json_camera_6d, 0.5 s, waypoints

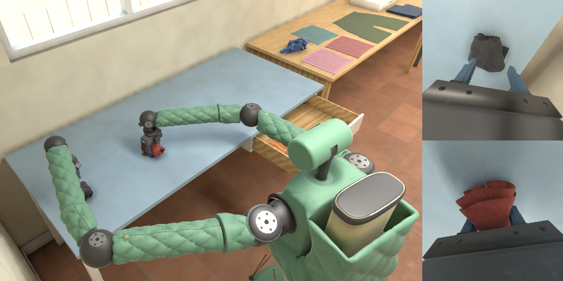R -302 55 1787, 1 76 65, 57 -54 62, 54. L -615 179 1490, 1 75 66, -63 52 -58, 69. Base. Camera 2031, -1 -75 -66
{"right": {"position": [-0.302, 0.055, 1.787], "rotation": [-0.824, -0.367, 0.431, 0.566, -0.542, 0.621], "gripper": 0.054}, "left": {"position": [-0.615, 0.179, 1.490], "rotation": [0.780, 0.411, -0.472, -0.626, 0.519, -0.582], "gripper": 0.069}, "base": [0.000, 0.000, 0.000]}

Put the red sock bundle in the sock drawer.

{"right": {"position": [-0.304, 0.058, 1.786], "rotation": [-0.824, -0.366, 0.432, 0.566, -0.549, 0.615], "gripper": 0.049}, "left": {"position": [-0.615, 0.179, 1.490], "rotation": [0.780, 0.411, -0.472, -0.626, 0.519, -0.582], "gripper": 0.069}, "base": [0.000, 0.000, 0.000]}
